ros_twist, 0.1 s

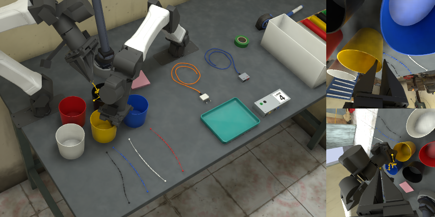R 232 -196 268, 62 28 -73, -59 -45 -67, 5. L 294 -139 73, 18 -33 -93, 83 55 -4, 14. Camera 1000 -600 1188, -47 44 -77, 58 81 10

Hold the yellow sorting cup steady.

right_twist: {linear: {x: 0.000, y: 0.000, z: 0.000}, angular: {x: 0.00, y: 0.00, z: 0.00}}
right_gripper: {position: 0.002}
left_twist: {linear: {x: 0.000, y: 0.002, z: 0.015}, angular: {x: 0.00, y: 0.00, z: 0.00}}
left_gripper: {position: 0.009}
